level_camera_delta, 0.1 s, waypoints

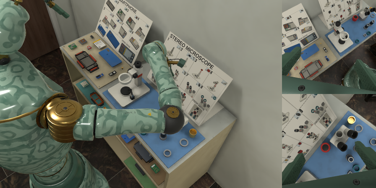R 137 865 711, 41 91 0, -1 0 -100, 104. L -304 642 966, 61 79 3, -13 14 -98, 110. Base. Camera 1139, 0 80 61, 100 0 0

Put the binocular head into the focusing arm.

R508525484502474487503 L500500500500500500500 B500500500
